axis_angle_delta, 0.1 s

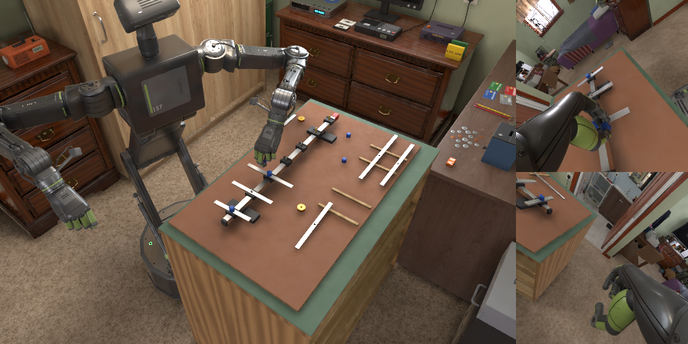R 350 -419 1014, 0 0 -100, 97 26 0, 15, tips 18 26 107, 17 68 107, 6 43 74, -10 40 66, -21 39 60. L 404 178 959, 0 0 -100, -40 92 0, 10, tips 15 -32 124, 24 -57 126, 6 -58 125, -10 -41 57, -21 -41 52. Base. Camera 1248 -443 1926, -59 41 -70, 60 80 -3

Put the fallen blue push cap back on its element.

right position: 0.0 0.0 0.0; rotation: 0.96 0.25 0.10 0.1; gripper: 1.5; thumb: 0.0 0.0 0.1; index: 0.0 0.0 0.0; middle: 0.0 0.0 0.0; ring: 0.0 0.0 -0.1; little: 0.1 0.0 0.0
left position: 3.0 -4.6 1.1; rotation: -0.04 -0.03 1.00 10.1; gripper: 0.0; thumb: 0.2 -1.4 -0.4; index: -0.2 0.8 -0.3; middle: -0.1 0.5 -0.3; ring: 0.0 0.0 0.0; little: 0.0 0.0 0.0
base: 0.0 0.0 0.0
